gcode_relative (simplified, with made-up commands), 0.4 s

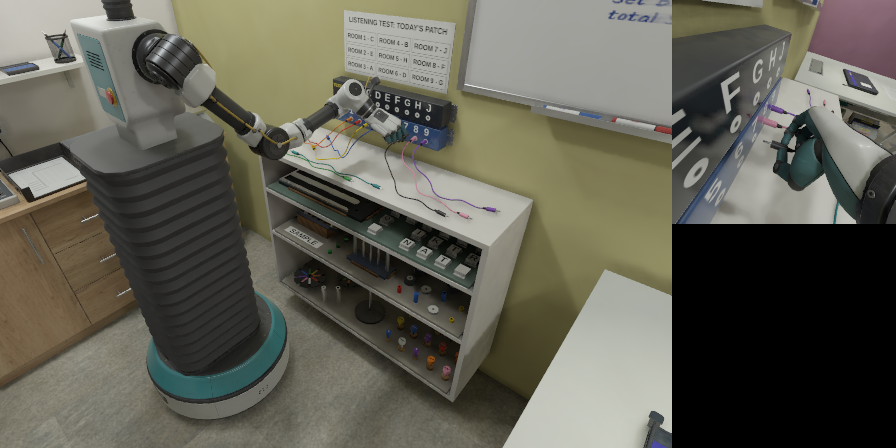R 604 -413 959, 41 -10 -91, 0 -99 10, 1, tips 19 34 107, 19 55 109, 7 45 62, -11 43 55, -23 42 50. Base. Camera -459 -1155 1549, 58 57 -58, 68 -73 -3

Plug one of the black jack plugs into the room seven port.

G91 G1 X9.5 Y-0.1 Z-1.9 A-0.1 B1.1 C-1.5 S0.0
